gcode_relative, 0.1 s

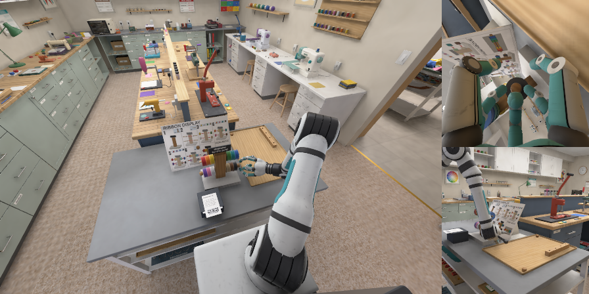R 551 -126 89, 63 71 -31, -76 64 -7, 50, tips 0 -53 147, 50 -17 147, 15 20 147, 13 -17 94, -24 -8 148. Base. Camera 20 162 844, 67 -20 -71, -28 -96 0

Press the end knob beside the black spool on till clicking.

G91 G1 X0.0 Y-0.4 Z-0.2 A0.0 B0.0 C0.0 S49.6
